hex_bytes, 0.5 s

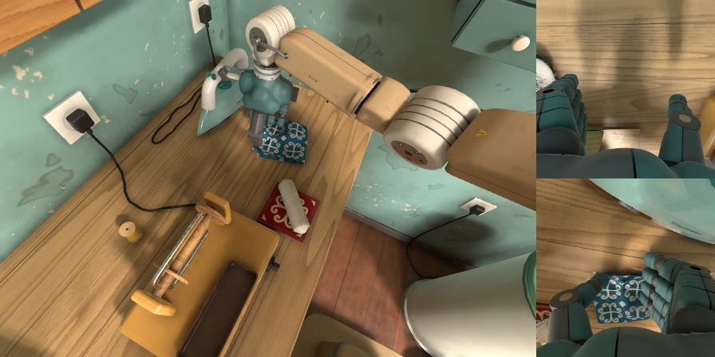R 21 528 484, -1 100 1, 28 -1 96, 61, tips 0 -45 180, 43 42 183, 14 42 183, -14 42 183, -43 42 183. L -334 480 -185, -2 100 1, 45 0 89, 156, tips 0 97 180, 43 -93 183, 14 -93 183, -14 -93 183, -43 -93 183. Camera 558, 6 86 51, 100 -7 0

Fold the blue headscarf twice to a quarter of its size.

7FA8028238008008009C4800800800800800800800800800800800800800800800800800800800800800000800800800800800800800800800800800800800800800
